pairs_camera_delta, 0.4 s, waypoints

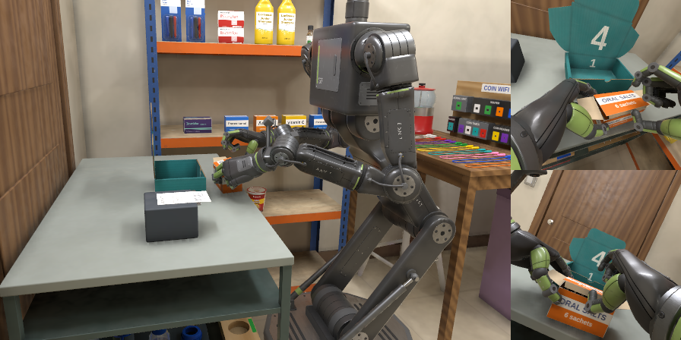R -78 -39 1224, -60 73 -32, -63 -68 -37, 27, tips 16 17 106, 16 76 107, 6 43 74, -10 40 66, -22 39 59. L -69 22 1181, -20 40 89, 97 -6 25, 54, tips 18 -13 124, 23 -82 125, 6 -81 125, -10 -42 56, -22 -42 51. Base. Camera 372, 2 -97 -26

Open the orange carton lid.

R: position x=-14 y=-23 z=-11 rotation rx=-0.1 ry=+0.8 rz=+0.2 grip=-1 thumb thumb_x=+0 thumb_y=+0 thumb_z=+0 index index_x=-1 index_y=+0 index_z=+0 middle middle_x=+0 middle_y=+0 middle_z=+0 little little_x=+0 little_y=+0 little_z=+0 | L: position x=+1 y=+0 z=+1 rotation rx=+0.0 ry=+0.3 rz=+0.1 grip=-15 thumb thumb_x=-1 thumb_y=-17 thumb_z=-2 index index_x=-1 index_y=+10 index_z=-1 middle middle_x=+0 middle_y=+10 middle_z=-2 ring ring_x=+0 ring_y=+0 ring_z=+0 little little_x=+1 little_y=+1 little_z=+1 | base forward=+0 left=+0 turn_left=+0.0
